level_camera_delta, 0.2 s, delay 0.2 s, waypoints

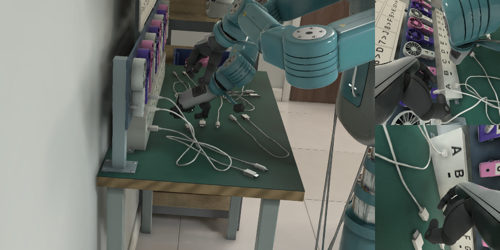R 39 574 1412, -8 84 54, -99 0 -15, 15, tips 17 26 106, 18 68 107, 6 44 74. L 41 414 1251, -35 92 -19, 46 0 -89, 15, tips 17 -26 106, 17 -68 108, 6 -44 74. Base. Camera 605, 2 39 92, 100 -6 0

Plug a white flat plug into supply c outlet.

R501530499499514500501t500499500i500501500m500500500 L500500499500500500501t500499500i500501500m500500500 B500500500
